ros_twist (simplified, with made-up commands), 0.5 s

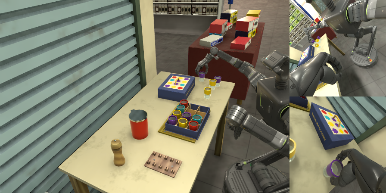R 348 -662 81, 0 0 -100, 99 13 0, 58, tips 15 10 124, 24 84 126, 6 83 125, -10 40 66, -21 39 60. L 401 296 193, 0 0 -100, 47 88 0, 10, tips 14 -35 124, 24 -60 125, 6 -59 125, -10 -40 66, -22 -39 60. Base. Camera 814 1123 970, 4 -85 -52, -100 1 -8

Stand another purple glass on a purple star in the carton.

right_twist: {linear: {x: 0.001, y: 0.001, z: -0.001}, angular: {x: 0.00, y: 0.00, z: 0.00}}
right_gripper: {position: 0.038}
right_thumb: {thumb_x: 0.000, thumb_y: -0.001, thumb_z: 0.000}
right_index: {index_x: 0.000, index_y: -0.013, index_z: 0.000}
right_middle: {middle_x: 0.000, middle_y: -0.001, middle_z: -0.002}
right_ring: {ring_x: 0.000, ring_y: 0.000, ring_z: 0.000}
right_little: {little_x: 0.000, little_y: 0.000, little_z: 0.000}
left_twist: {linear: {x: 0.000, y: 0.000, z: 0.000}, angular: {x: 0.00, y: 0.00, z: 0.00}}
left_gripper: {position: 0.010}
left_thumb: {thumb_x: 0.000, thumb_y: 0.000, thumb_z: 0.000}
left_index: {index_x: 0.000, index_y: 0.000, index_z: 0.000}
left_middle: {middle_x: 0.000, middle_y: 0.000, middle_z: 0.000}
left_ring: {ring_x: 0.000, ring_y: 0.000, ring_z: 0.000}
left_little: {little_x: 0.000, little_y: 0.000, little_z: 0.000}
cmd_vel: {linear: {x: 0.000, y: 0.000}, angular: {z: 0.000}}
